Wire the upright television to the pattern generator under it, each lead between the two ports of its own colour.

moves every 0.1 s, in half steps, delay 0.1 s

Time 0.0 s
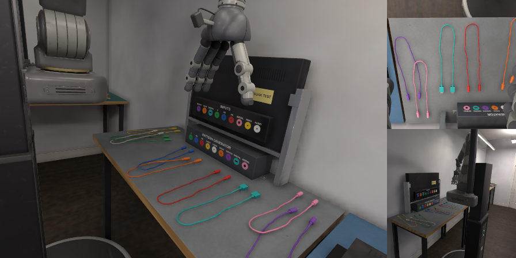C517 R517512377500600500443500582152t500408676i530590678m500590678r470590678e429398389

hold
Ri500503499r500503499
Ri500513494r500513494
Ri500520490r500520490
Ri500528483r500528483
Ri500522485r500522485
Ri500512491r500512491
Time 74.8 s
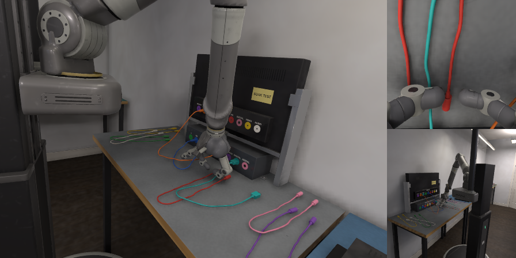C517 R527594427508596528427486567016t500479657i530625657m500519660r470625657e505435379

R499516498
R502512499
R500506500t500499501
Rt500498501
Rt500498502
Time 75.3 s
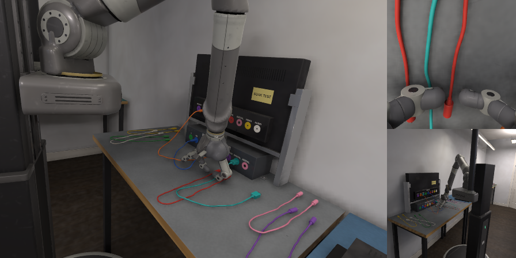C517 R528597427508596528427487567016t500480657i530625657m500519660r470625657e507437379

Rt500497502
Rt500502502m500496501
Rt500504501
Rm500495500
Rt500504501m500495500
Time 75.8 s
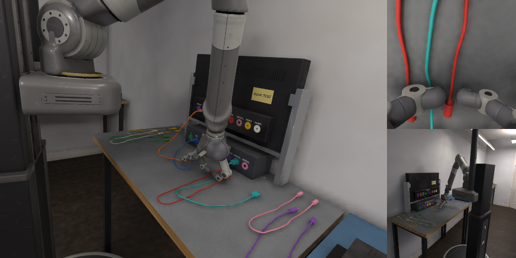C517 R528597427509596528427487567011t500481657i530625657m500516661r470625657e507437379

Rt500499501m500495500
Rm500495500
Rt500498500m500495500
Rm500495499
Rm500495500
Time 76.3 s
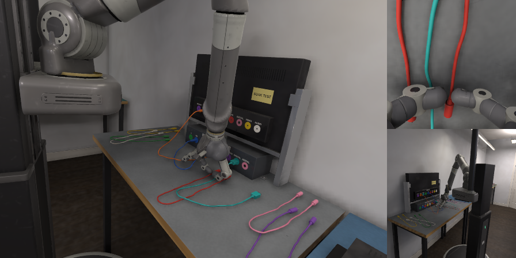C517 R528597427509596528427487567004t500482657i530625657m500509660r470625657e507437379

Rm500495500
Rt500501501m500499500
Rt500510497i500496503m500488492r500497502
Rt500518491i500493506m500477482r500494505
Rt500522486i500493506m500470474r500493506
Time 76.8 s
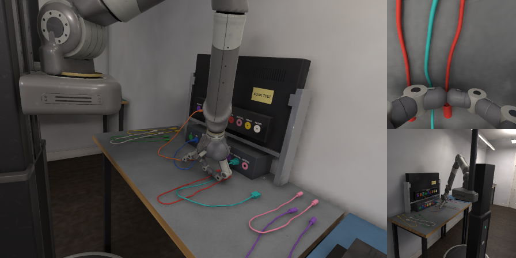C517 R528597427509596528427487567000t500483657i530622659m500504659r470623658e507437379

Rt500522486i500492506r500492506
Ri500492506r500492506
Ri500492506m500469474r500492506
Rt500522486i500492505r500492505
Ri500492505r500492505
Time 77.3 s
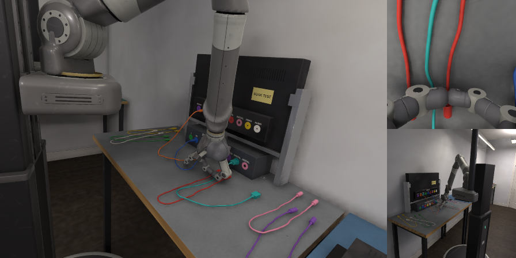C517 R528597427508596528427487567000t500485657i530611668m500503659r470612667e507437379

Ri500492505m500468473r500492505
R497500502t500522485i500492505r500492505
R497492502i500493504r500492505
R495478498t500523485i500495503r500494503
R489462492t500522486i500497502m500469474
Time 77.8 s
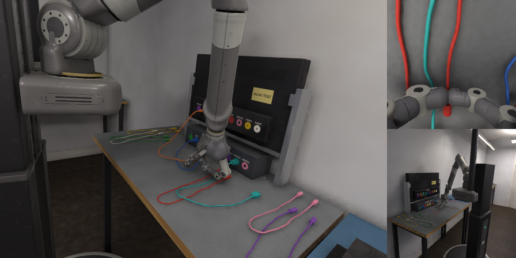C517 R527595427508596528427486567000t500485658i530601674m500504660r470599675e505435379

R483452486t500519488i500497501m500473479r500497501
R487452489t500518489i500499500m500474480r500497501
R493458495t500519487m500472477r500497501
R497476499t500521485i500498501m500469474
Ri500497501m500469473
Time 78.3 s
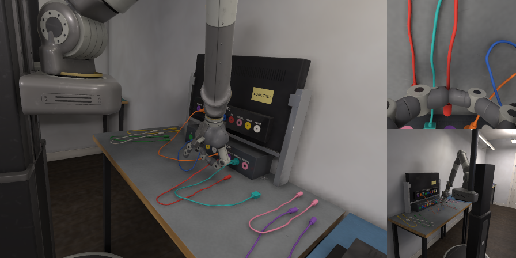C517 R524583425508596528427486567000t500486659i530599675m500504661r470594676e497425378

hold
Rt500522484i500498501m500468472
Ri500498500
R499494498t500523483m500467470
R492474493502502499500
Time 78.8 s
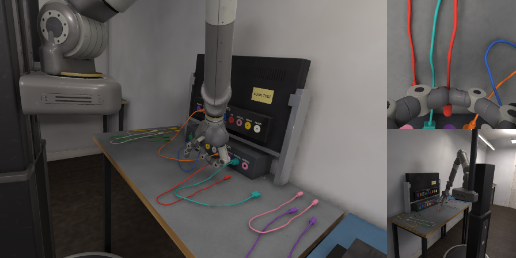C517 R524583425508596528427486567000t500486659i530594676m500504661r470594676e497424378

R482448487502504499500
R471424482501506497500i500501500
R463410486501506497500
R453410506501506497500
R448418529502506499500
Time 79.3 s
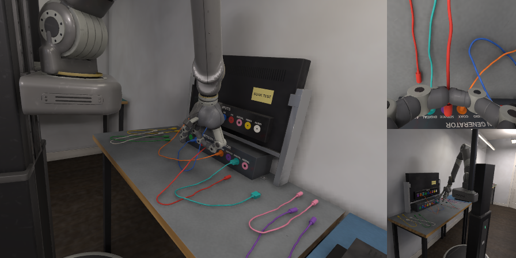C517 R517565422512595529430487571000t500486659i530595676m500504661r470594676e482411375

R457432558500506500500
R469446576500506500500
R474462574502504499500
R478472556502504499500
R482476546502504499500
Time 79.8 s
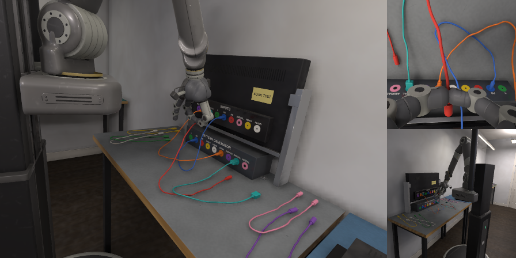C517 R507550438515595528434488574000t500486659i530595676m500504661r470594676e460398387

R481476547
R476476548502502499500
R472476545
R471476543500504500500
R474478544499504498500
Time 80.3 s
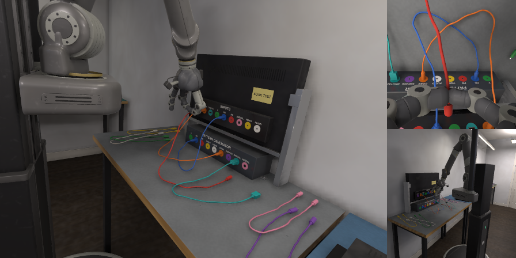C517 R500542452517595528437488577000t500486659i530595676m500504661r470594676e447395396

R484484545501504497500
R496498543501506497500
R515538535
R523582526502502499500
R521602518
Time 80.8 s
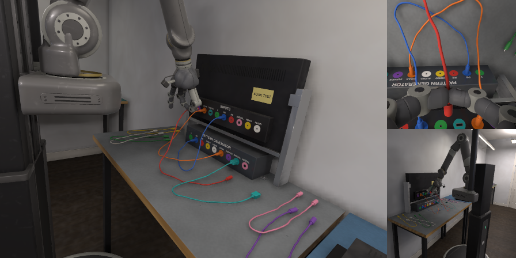C517 R500546462520594527439490579000t500486659i530595676m500504661r470594676e449396402

R507606512
R491604516
R484600525e566568578
R484592529e556570572
R490582528e547568563
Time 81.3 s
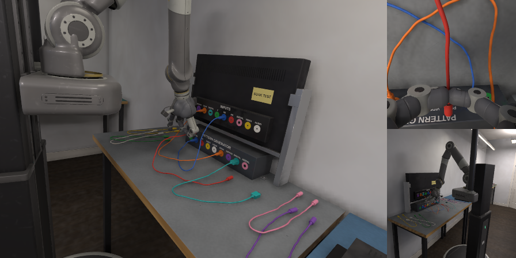C517 R500575468520594528440489579000t500486659i530595676m500504661r470594676e472412422

R504564523e540558547
R514546517e532544528
R512524509e518524513
Re505508502
hold
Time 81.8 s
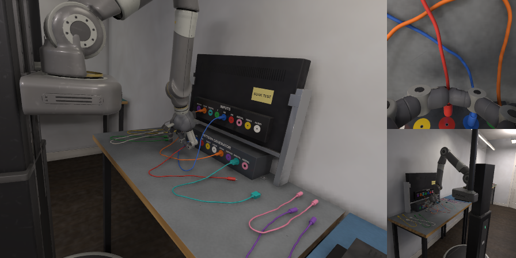C517 R501588473520594528440489579000t500486659i530595676m500504661r470594676e482426434

hold
R502500499
R503500501500502500500
R513500511498504501500
R525500520498504501500
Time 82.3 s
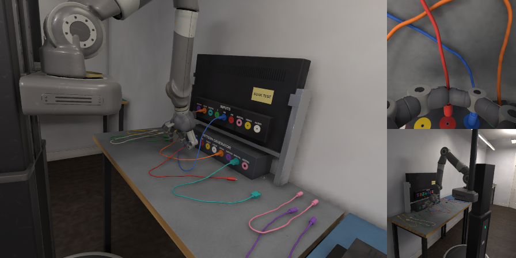C517 R502588474520594527441489580000t500486659i530595676m500504661r470594676e481426434

R528500521
R521500518500502500500
R512498509
hold
hold
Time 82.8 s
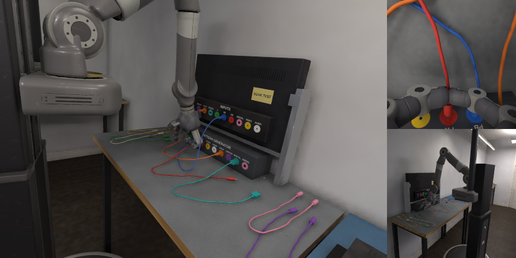C517 R507588477520594527442490581000t500486659i530595676m500504661r470594676e481427436

hold
R500500500
hold
hold
R499500503
R498502505
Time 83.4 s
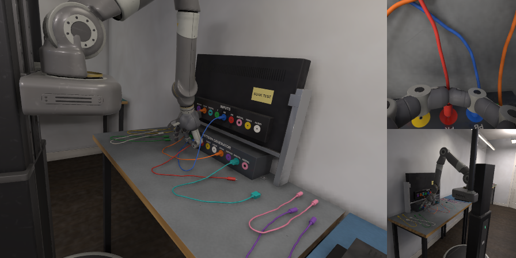C517 R507588477520594527442490581000t500486659i530595676m500504661r470594676e481427436

R503502505
R505502504
R506500503
R509500504
R514498504500496500500
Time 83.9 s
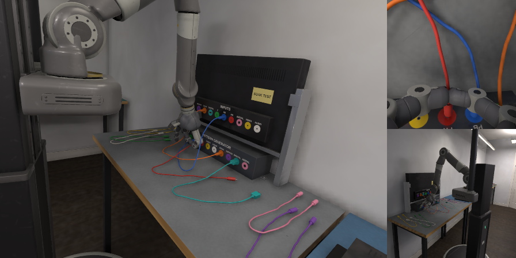C517 R508588478520594527442490581000t500486659i530595676m500504661r470594676e481428437

R516496505
hold
hold
hold
R505498504
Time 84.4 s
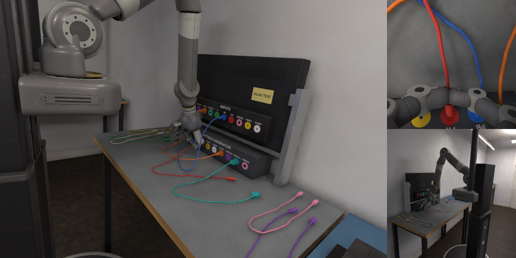C517 R508588478519595526441490580000t500486659i530595676m500504661r470594676e482428436

R498498501
R494500501502502499500
R492502502500504500500
R494502501t500522484i500499501m500468472
Rt500519487i500496502m500472477r500496501
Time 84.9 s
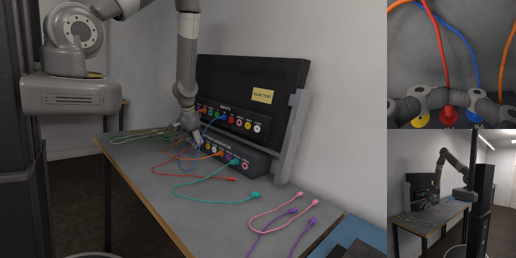C517 R507588478520594527442490581000t500486659i530595676m500504661r470594676e481428437

Rt500515490i500492503m500476483r500493503
Rt500512492i500494502m500481487
Ri500499500m500482487r500499500
Rt500512492i500503499r500503499
Ri500505498r500505498
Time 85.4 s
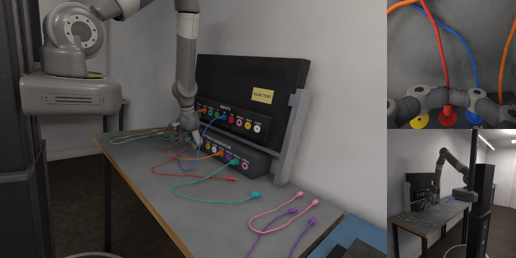C517 R507588478520594526442490581000t500486659i530588679m500504661r470588679e481428437

R498498501
R498496501i500503499r500503499
R501498502
R504500503
R505500504
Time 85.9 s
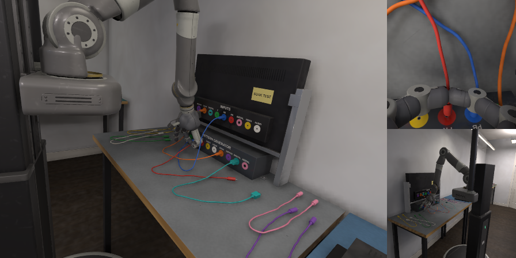C517 R507588478520594526442490581000t500486659i530594677m500504661r470594677e481427437

R507500505
R511500503502496499500
R515498503502494499500t500514490m500479484
R514498501t500516489m500476481
Rt500518487m500473478
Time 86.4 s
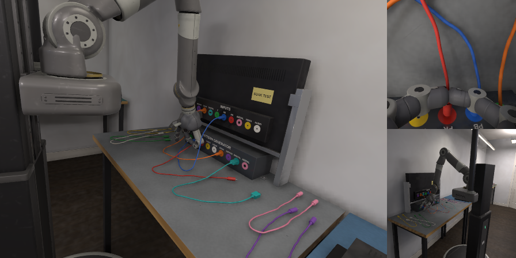C517 R509588478520594527440489580000t500486659i530594677m500504661r470594677e483428435

Rt500520486m500470475
Rt500522484m500468472
R507498505501498497500t500523483m500467470
R512498509501492497500
R517498514501488497500
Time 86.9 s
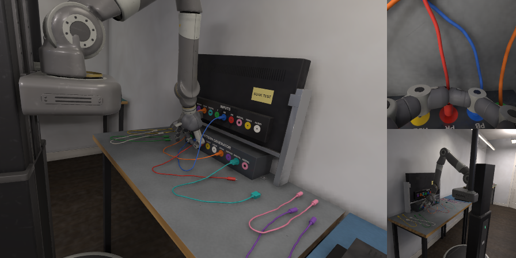C517 R509588478520594528439490579000t500486659i530594677m500504661r470594677e483428435

R522496515502492499500
R520498516
hold
hold
R510498510
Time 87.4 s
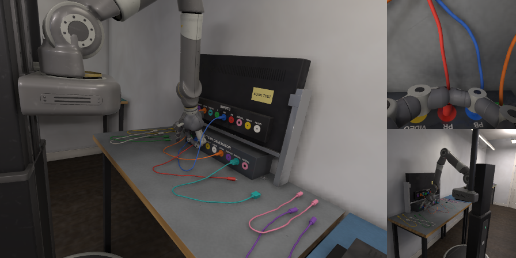C517 R510588479518594528436489576000t500486659i530594677m500504661r470594677e484429434

R502498503
R497498499
R495498496
R495500496
R496500497500498500500t500520486i500498500m500470475r500498500
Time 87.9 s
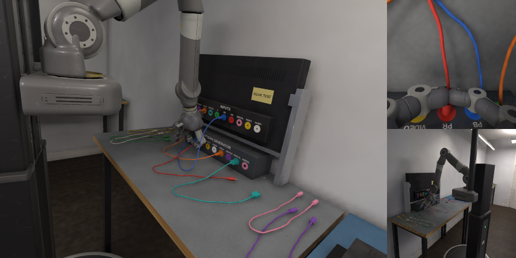C517 R509588479519594529436490576000t500486659i530594677m500504661r470594677e484428434

Rt500519487i500499500m500472477
R496500497500500500500t500521485m500469474r500499500
Rt500523483i500501500m500466470r500502500
Ri500502500m500467470
R498500497t500517487i500509496m500476479r500509496
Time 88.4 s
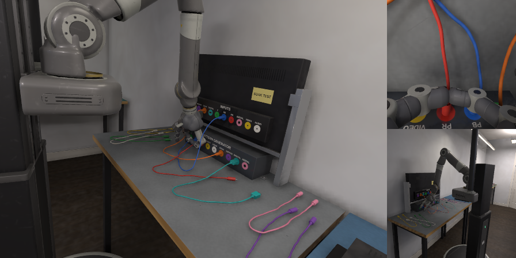C517 R509588479519594529435490575000t500486659i530594677m500504661r470594677e484428434

Rt500504495i500517491m500496492r500518490
Rt500496499i500522486m500511498r500528482
Rt500494499i500516490m500513499
Rt500493500i500515489m500512501r500513489
Rt500496500i500510492m500506501
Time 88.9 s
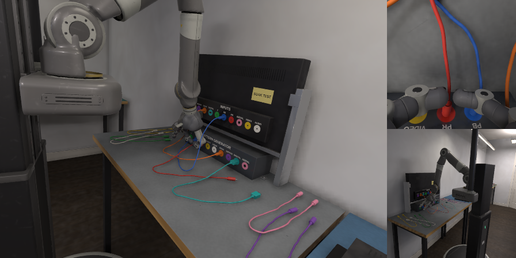C517 R509588479519594529435490575008t500483658i530617663m500514659r470622660e484428433

Rt500499500m500501500
Rm500499500
R500498500i500503497
R499494498i500503497
R491480489
R478462478t500498500m500502500
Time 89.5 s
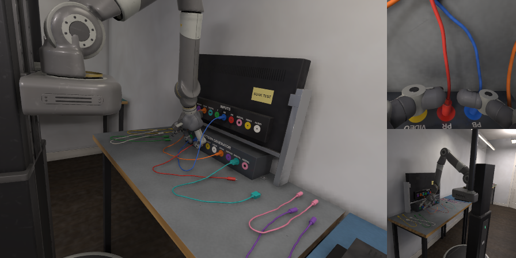C517 R509587478519594529435490575013t500481658i530622659m500517660r470624657e483426432

R464442468499500498500e456444470
R456432462495500496500e433434473
R469440474493500495500i500504496e426444491
R485454490491500496500m500501500e426460507
R494462497490500494500e425470517
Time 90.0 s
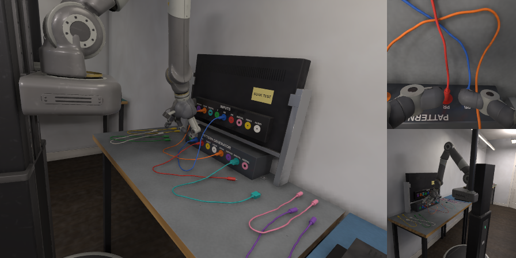C517 R500571470522594526435494576016t500479658i530622659m500519660r470624657e466411427

R494460497490500494500
R491458496492500493500
R494462497492502493500
R495466498492502493500
R496466500492500493500
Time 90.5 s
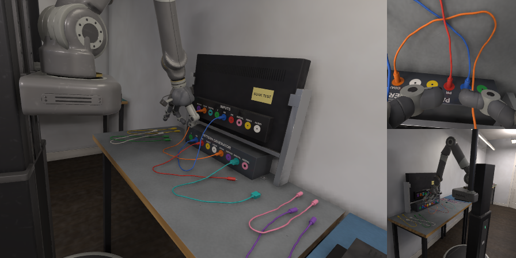C517 R499561469527594520435503576017t500479657i530622659m500519660r470624657e450406430

R496466497492500493500
R496466497493500495500
R496468497493500495500
R498464492490500494500e441494496
R499452482489502492500e442488482
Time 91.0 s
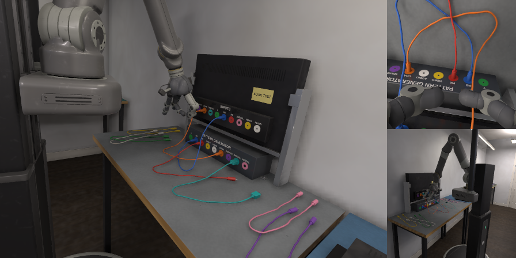C517 R498552468532594514435511575017t500479657i530622659m500519660r470624657e432403431

R502444474489502492500e448484467
R509450458489500497500e475480455
R525472429493500504500e519478444
R536492412498502508500
R534502417501502511500
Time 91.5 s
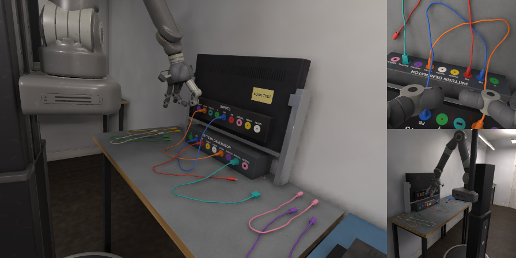C517 R501539455533594505435518574017t500479657i530622659m500519660r470624656e428397416

R528504432501502511500
R525504438500502509500
R525504438500502509500
R526504435502502508500
R528504434503502510500
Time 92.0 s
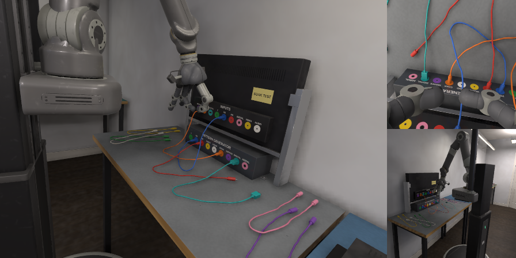C517 R508540438525597506435512575017t500479657i530622659m500519660r470624656e436395408

R528504432501502511500
R531504428501500511500
R533506423501500511500
R537506413502502512500
R541506404503502514500e552514503
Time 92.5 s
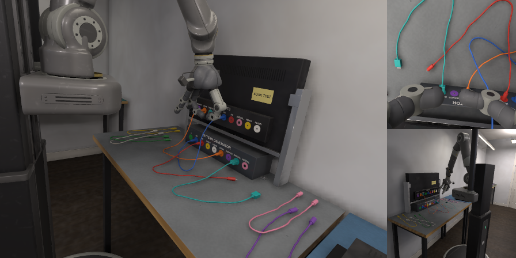C517 R515542418515598509435503576017t500479657i530622659m500519660r470624656e445395403

R542506402503502514500e560518506
R539506405502502512500e563520497
R533506423501500511500e555518483
R524504444502500508500e541512475
R511502471e520506482
